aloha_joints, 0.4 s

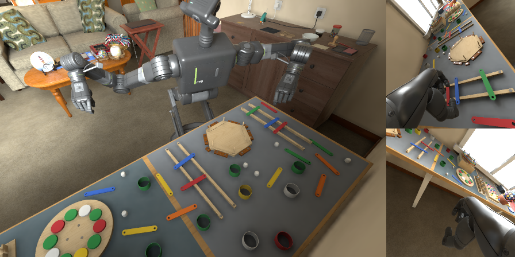R joints -35 40 107 113 96 -107 -26, 147 -580 101, 0 0 -100, 100 0 0, 19, tips 17 23 107, 17 70 107, 6 44 74, -10 40 66, -22 40 60. L joints 85 86 -51 133 105 -67 -5, 388 251 101, 0 0 -100, -61 79 0, 18, tips 16 -24 107, 17 -70 108, 6 -44 74, -10 -40 66, -21 -39 60. Torso joints 119. Base. Camera 940 -333 637, -68 20 -70, 31 95 -3
[1.488, 1.500, -0.895, 2.324, 1.825, -1.174, -0.079, 0.19, 0.016, -0.024, 0.107, 0.017, -0.070, 0.108, 0.006, -0.044, 0.074, -0.010, -0.040, 0.066, -0.021, -0.039, 0.060, -0.610, 0.704, 1.859, 1.967, 1.668, -1.875, -0.458, 0.20, 0.017, 0.023, 0.107, 0.017, 0.070, 0.107, 0.006, 0.044, 0.074, -0.010, 0.040, 0.066, -0.022, 0.040, 0.060, 0.119, 0.000, 0.000, 0.000]

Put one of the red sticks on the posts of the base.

[1.385, 1.771, -1.009, 2.379, 2.101, -1.051, -0.682, 0.19, 0.016, -0.024, 0.106, 0.016, -0.070, 0.108, 0.006, -0.044, 0.074, -0.010, -0.040, 0.066, -0.021, -0.039, 0.059, -0.610, 0.704, 1.859, 1.968, 1.668, -1.875, -0.458, 0.20, 0.016, 0.023, 0.106, 0.017, 0.070, 0.107, 0.006, 0.044, 0.074, -0.010, 0.040, 0.066, -0.021, 0.040, 0.060, 0.119, 0.000, 0.000, 0.000]
